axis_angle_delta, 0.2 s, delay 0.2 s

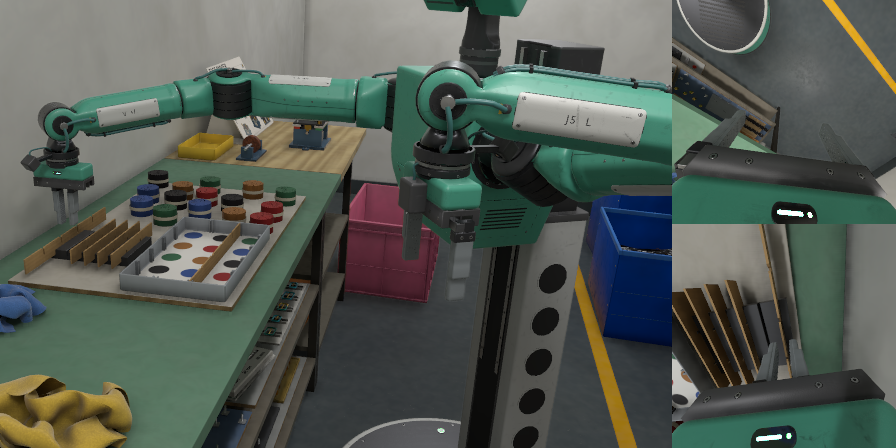R 802 -344 79, -1 0 -100, 89 -46 -1, 17. L 356 466 268, 0 0 -100, 0 100 0, 110. Base. Camera 726 1153 594, -32 -89 -34, -95 32 5

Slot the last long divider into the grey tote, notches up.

right position: 0.0 0.1 -0.9; rotation: -0.84 -0.46 -0.28 0.1
left position: 0.0 0.0 0.0
base: 0.0 0.0 0.0
